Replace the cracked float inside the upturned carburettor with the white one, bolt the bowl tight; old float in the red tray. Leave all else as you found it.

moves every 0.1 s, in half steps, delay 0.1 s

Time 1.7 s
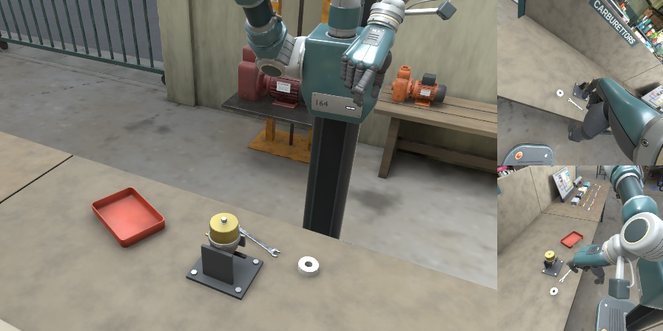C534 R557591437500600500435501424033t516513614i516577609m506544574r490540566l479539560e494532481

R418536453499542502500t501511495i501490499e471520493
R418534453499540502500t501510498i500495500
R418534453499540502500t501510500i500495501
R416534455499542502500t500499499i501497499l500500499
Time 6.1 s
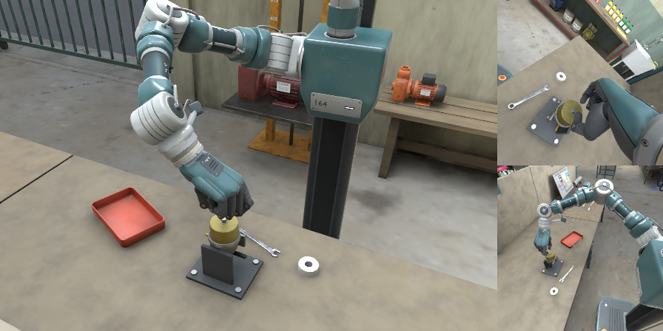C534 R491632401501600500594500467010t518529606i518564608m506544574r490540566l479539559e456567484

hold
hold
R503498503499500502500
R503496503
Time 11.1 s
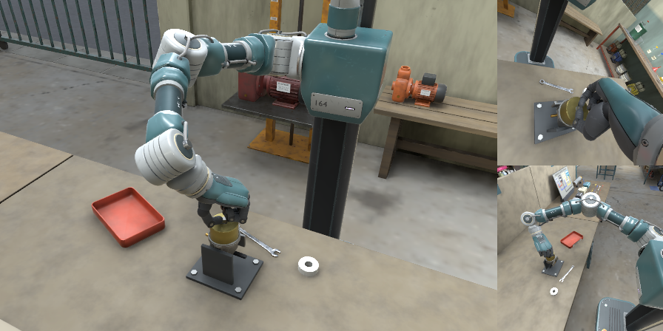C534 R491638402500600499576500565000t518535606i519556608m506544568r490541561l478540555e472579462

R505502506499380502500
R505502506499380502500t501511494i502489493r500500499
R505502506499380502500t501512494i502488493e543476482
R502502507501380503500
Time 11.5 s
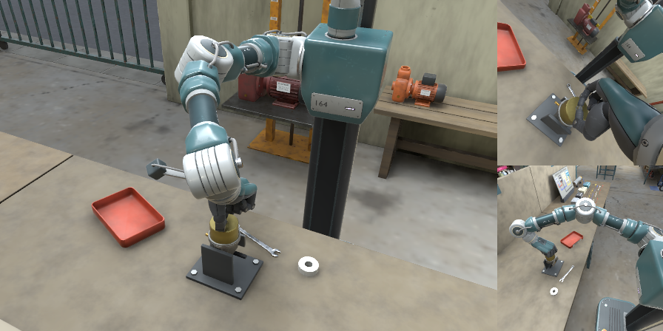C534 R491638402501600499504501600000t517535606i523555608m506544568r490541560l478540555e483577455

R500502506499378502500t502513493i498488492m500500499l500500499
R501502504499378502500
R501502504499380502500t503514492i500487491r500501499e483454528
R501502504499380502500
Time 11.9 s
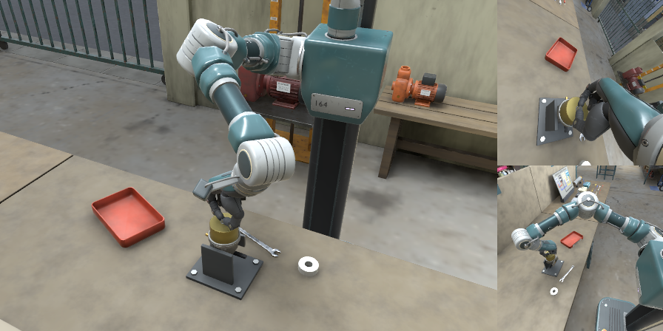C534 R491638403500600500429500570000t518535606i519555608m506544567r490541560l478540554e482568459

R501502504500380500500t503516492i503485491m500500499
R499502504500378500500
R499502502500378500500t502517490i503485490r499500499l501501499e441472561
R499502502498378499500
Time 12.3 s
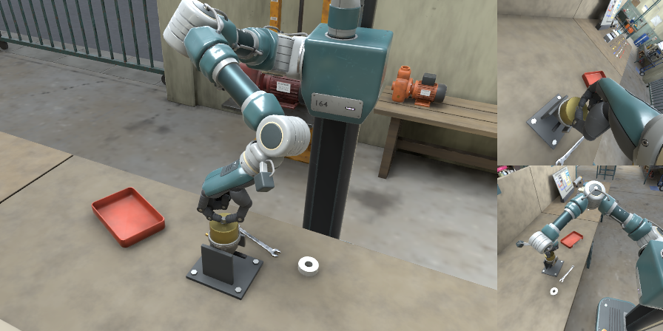C534 R490638403500600500400500495000t518535606i519555608m506544566r490542559l478541554e473561469

R499502502498380499500t502518489i504484489m500501499r500500499
R500502500500380500500e424508583
R500500500500380500500t502519489i503483488r500500499l500500499
R500500500500384500500t502520488i504482488m500500499
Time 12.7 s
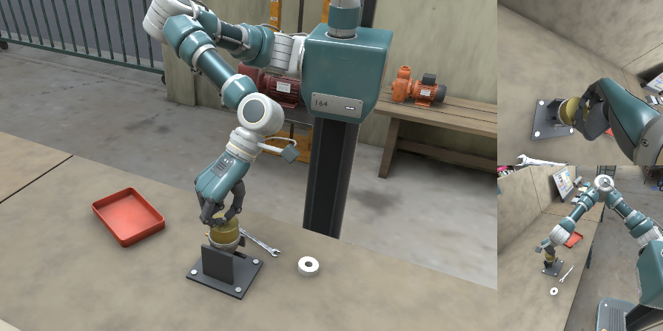C534 R490638402500600501436500423000t518535606i519555608m506545565r490542558l479541553e459562484

R502500501498390499500e442532572
R502500501498400499500t503521487i504481486r500501499
R501502503501412498500
R501502503501420498500t503522486i505480485m500500499
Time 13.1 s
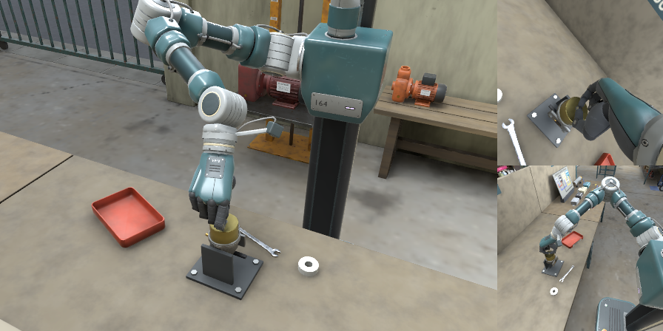C534 R490638402499600500500500400000t518535606i519555608m506545564r490543557l478541552e450567495

R501500503499440497500
Rt503522485i505479484r500500499l500500499
R499500502498492499500
hold
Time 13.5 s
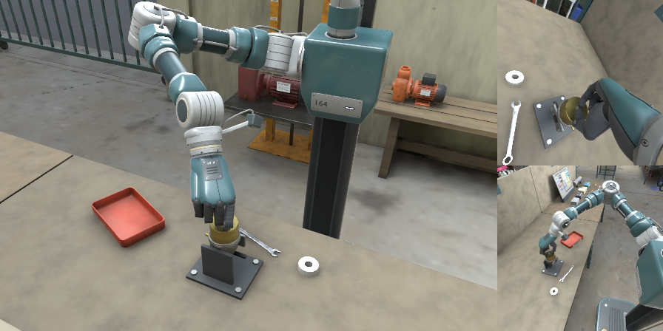C534 R490638402499600500527500404000t518535607i519555608m506544563r490543556l478541551e448571497

hold
R502500501500500500500
hold
hold
hold
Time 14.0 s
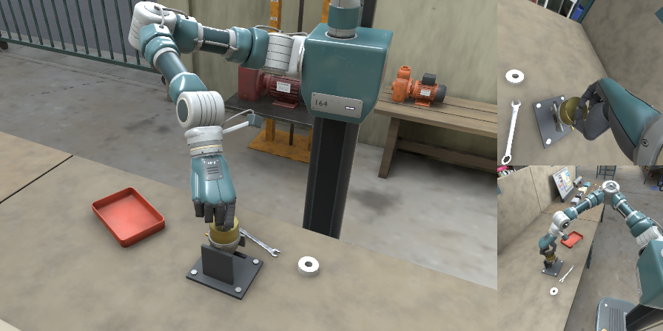C534 R490638401499600500528500404000t518535607i519555608m506544563r490543556l478541551e448571497

R499500504501504498500t502519488i504482487
R498502506501508498500t501508496i502493496
R498502506501518498500t500499500i499500500
R498502506501532498500t500498500i499501500
R498502506501554498500t500497500i499502500e502502494
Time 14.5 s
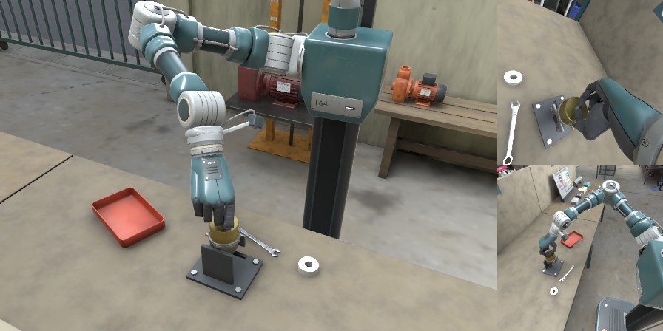C534 R490638402499600500520500402001t518535606i519556608m506544563r490543556l478541551e448570497

R501502504498572499500t500497500i500502500e499522483
R501502504498586499500t500495500i500506500m500500501r500500501l500500501e504532468
R503500505498600499500t499498500i499507500m500499505r500499502l500500503
R507498504498612499500i499505500m500498507r500498506l500499503
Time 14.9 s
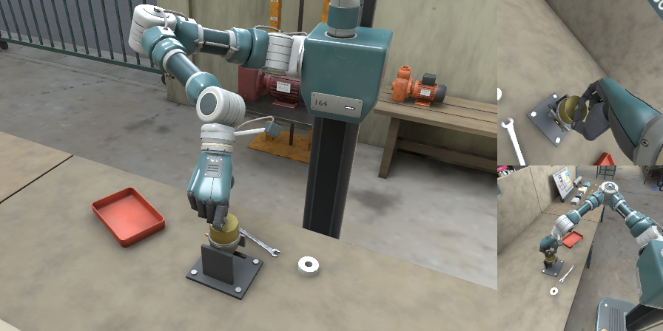C534 R489638403500600500470500405007t518530606i518561608m506544564r490542557l478541552e450573491

R509498505498620499500i499501500m500499507r500499504l501498505
R509500505500622500500t500501500i500499500m500500505l501499503e572478411
R507500504500622500500m500501504r500500502l500500503e577482415
R510498503500622500500l500500502e575494421
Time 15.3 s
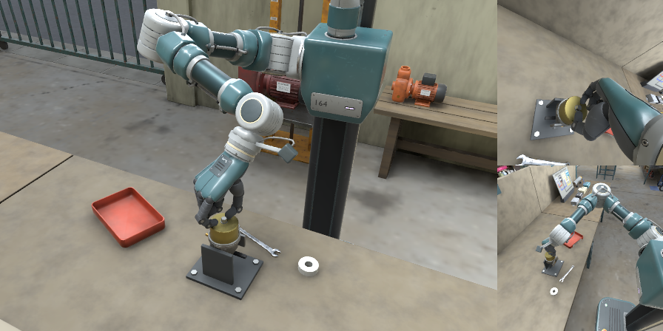C534 R489638403500600500410500456007t518531606i518563608m506543572r490541562l478540556e463569474

R509500505500622500500r500500502e577496428
R510500503502620501500r500500502l501500501e584482438
R508498502502620501500r500500502l501500501e576494446
R508498500500620500500e554522454
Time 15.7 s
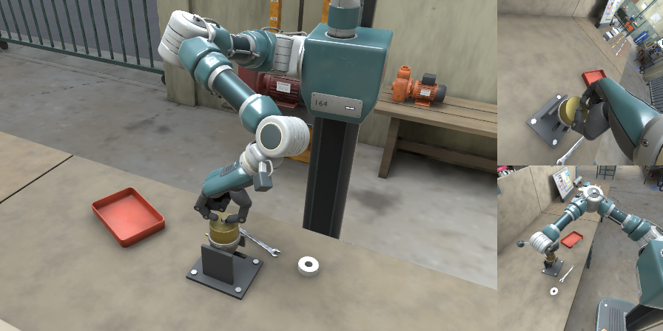C534 R490638403500600500407500537007t518531606i518563608m506544574r490541564l479540558e478567462

R504500499500620500500r500499501l500499501
R504500499500620500500
R504500499500618500500r500500501e520536477
R505500497500618500500
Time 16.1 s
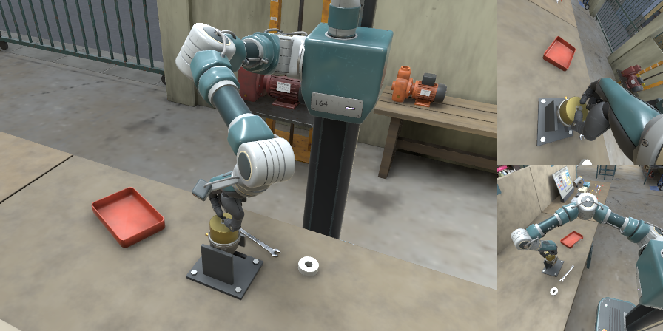C534 R491638403500600500466500594007t518531606i518563608m506544574r490540566l479539560e483575456

R503498497500618500500
R501498498500620500500e469520511
R501498498500620500500
R501498498500620500500
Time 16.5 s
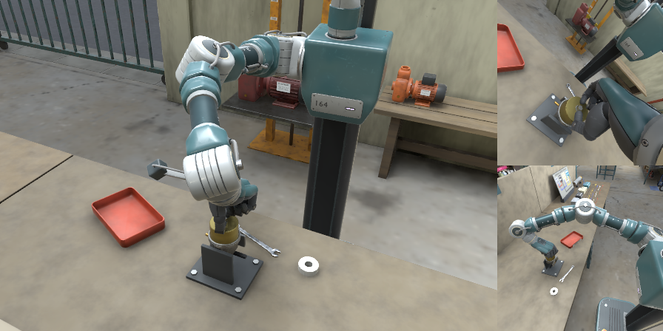C534 R491638402499600500546500589007t518531606i518563608m506544574r490540566l479539560e478578458

R500498500498620499500
R498498499498620499500
R500496500498620499500
R500498500497620501500
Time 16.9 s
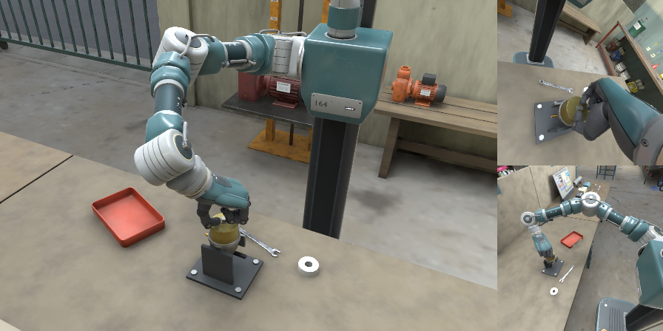C534 R490638401500600501597500526007t518531606i518563608m506544574r490540566l479539560e462575472

R501498503497620501500
R499498504497620501500
R501498504497620501500
R501500503497610501500e521404548
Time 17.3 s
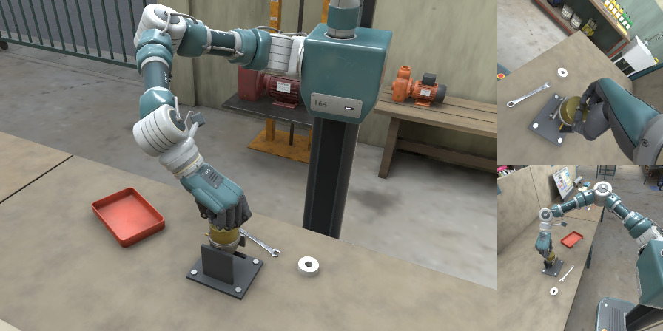C534 R490638401500600501584501446007t518531606i518563608m506544574r490540566l479539560e454564489

R503500503498568499500
R503498503497526501500
hold
hold
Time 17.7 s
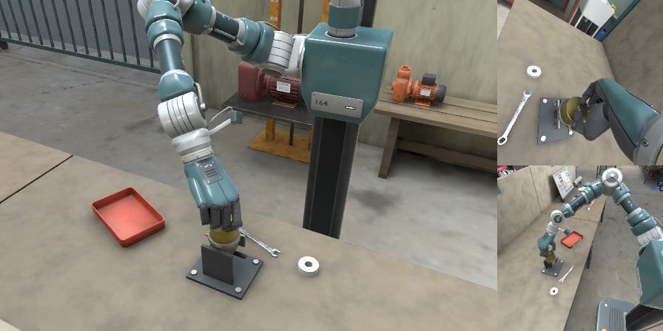C534 R490638402500600500555500417007t518531606i518563608m506544574r490540566l479539560e458555492

R504498501500500500500
R504498501
Rt500503500i501497500
Rt500505500i501495500
hold
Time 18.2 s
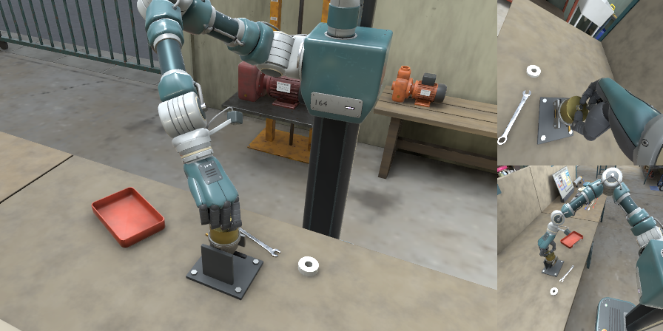C534 R489638402500600500555500417005t518533606i518561608m506544574r490540566l479539560e458555492

Ri500495500
Rt500500499i500497499
Rt501506496i502492495m500500497r500500497l500501498
Rt502512492i503487491l501500497
Rt502513492i503486490m500500497r500500497l501501497
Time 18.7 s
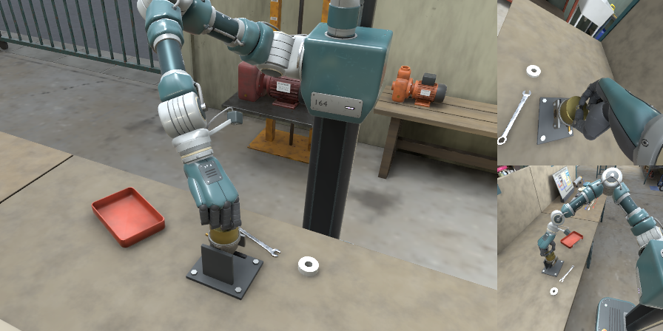C534 R489638401500600500555500417000t518536605i519558608m507544572r490540564l479539558e458555492

R503498503500490500500t502513493i503484491m500500497r500500497l501501497
R506498502500452500500m500500497r500500497
R506498502500412500500m500500497r500500497l500500498
R506498502500388500500t501514492m500500497r500500497l500500498
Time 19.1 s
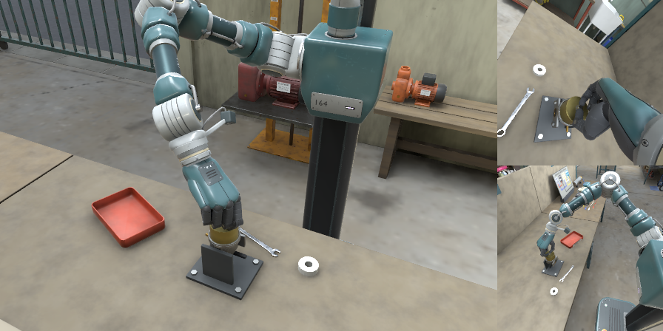C534 R490638401500600500577500436000t518536606i518558609m507544568r490540560l479540555e454564490

R508498502500384500500
R507498504500384500500t501513492i504484489m500500497r500501497l500501498
R507498504500384500500
R507500504500384500500e575530406
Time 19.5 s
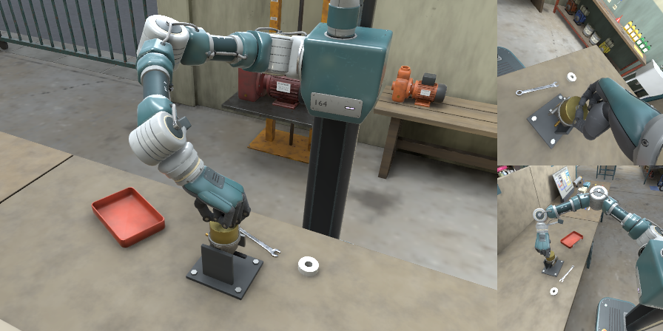C534 R491638401500600499599501511000t518536606i518558609m507544565r491541557l479541552e460576474

R506500506500384500500m500501498r499501499l500501499
R506500508502386501500
R504500508501386503500
R504500508501386503500
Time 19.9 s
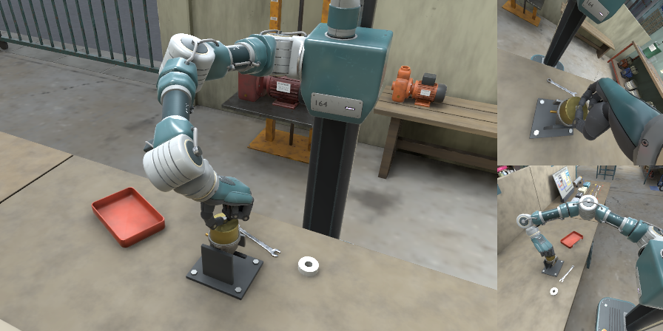C534 R491638402501600500562500579001t518535606i518557609m507545563r490542556l478542551e475580459

R502500507499384502500e561486467
R502500507499384502500
R500500506499384502500e528464496
R500500506499386502500
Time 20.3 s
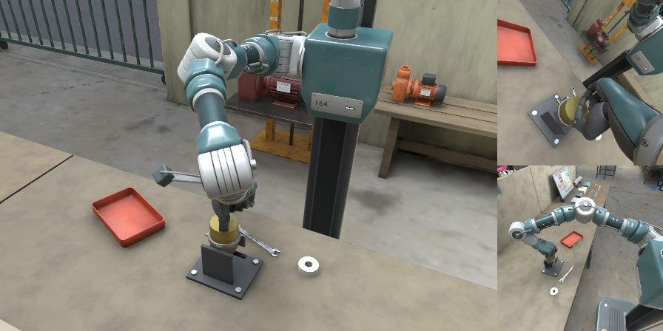C534 R491638403501600500487500599001t519535606i518557608m507545563r490542556l478542551e484575455

R498500506499386502500
R499500504499386502500
R499500504497384501500e475454534
R497500503498384499500
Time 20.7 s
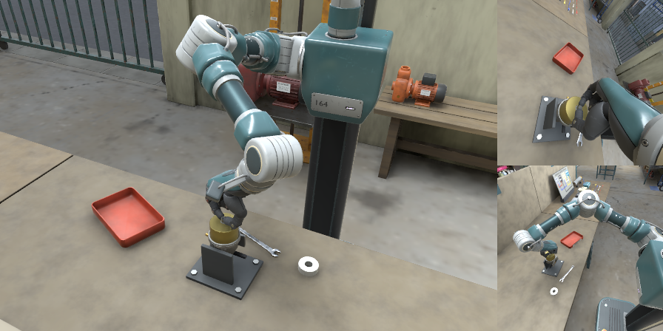C534 R491638403500600500420500560001t519535606i518557608m507545563r490542556l478542551e481567460

R497500501500386500500
R497500501500386500500
R498498499498386499500e440476565
R498498499500386500500
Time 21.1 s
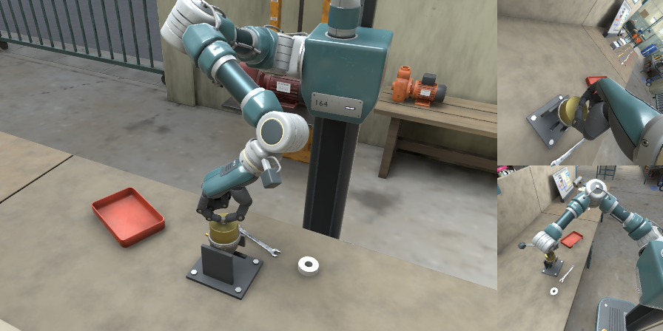C534 R490638403500600500401500484001t519535606i518557608m507545563r490542556l478542551e471560471

R499498497500386500500
R501498498500386500500
R501498498498386499500t499514493r500501499e431522579
R501498498500390500500
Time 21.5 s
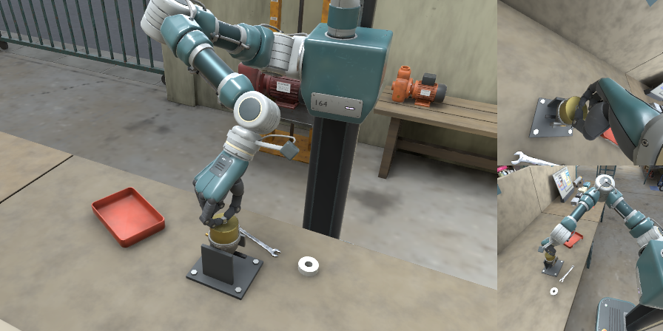C534 R489638403499600500442500419000t519535606i518557608m507545563r490542556l478542551e458562486

R503498499500394500500
R503498499501406498500
R502498501501416498500
R502498501501426498500
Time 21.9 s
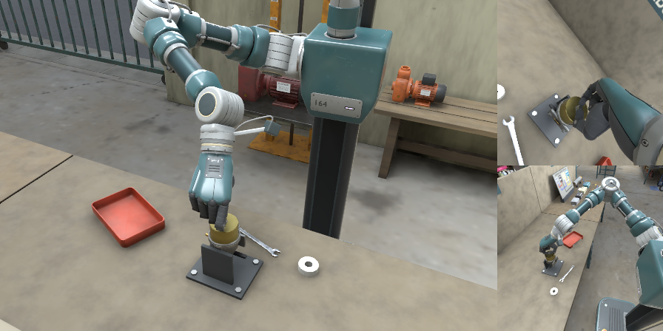C534 R490638402499600500505500400000t517536606i518558609m507545563r490543556l478542551e449568496

R502498501499450497500
hold
hold
hold
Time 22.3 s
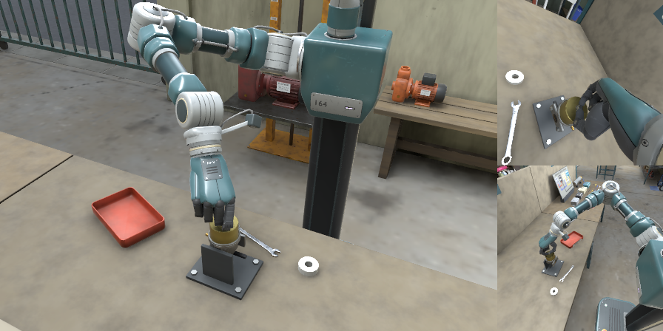C534 R490638402500600499527499404000t517536606i518558609m507545563r490543556l478542551e447572497

Rt501507497i502491494
R501498503503506499500t500501500i500499500
R501498503503518499500t500499500i500501500
R499500502502534501500t500498500i500502500
R501500503500554500500t500497500e503502490
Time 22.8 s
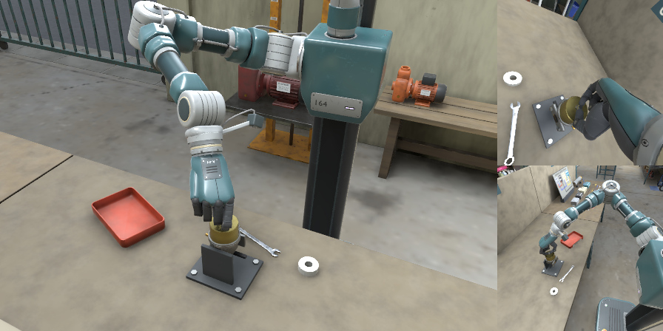C534 R489638402500600500516500401002t517535606i518559609m507545563r490543556l478542551e448570497

R501500503500572500500t500497500i500503500e500524481
R501500504500584500500e504534468
R503500503500600500500i499503500m500499502r500499502l500499501
R505498504498612499500i499502499m500499506r500499504l501498503
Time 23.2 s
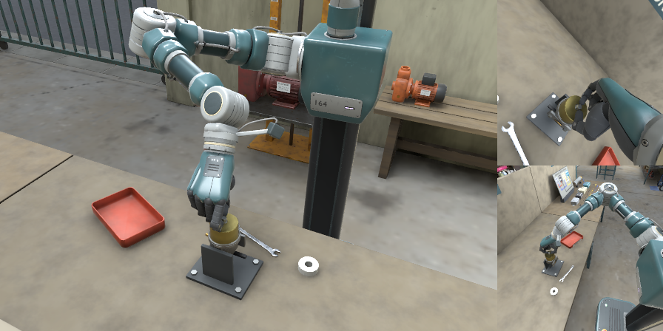C534 R489638403500600500461501408006t517532606i518562609m507544563r490542556l478542551e450574491

R507498504500620500500i500501499m500498507l500499503
R507500504500622500500i500500499m500500506r500499506l501499505e570480411
R507500504502622501500m500500505r500499505e577482413
R507500504502620501500r500499505l501499504e578492419
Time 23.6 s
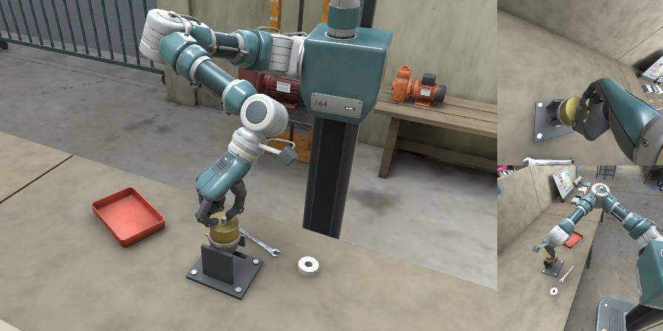C534 R490638403501600499406500466006t517532606i518563608m507543571r490541563l479540557e462570474

R507500504502620501500r500500502l500500502e581490429
R507500504502620501500m500500502r500500502l500500502e585484436
R508498502502622501500l500500501e574498445
R508498500501620498500e555522452
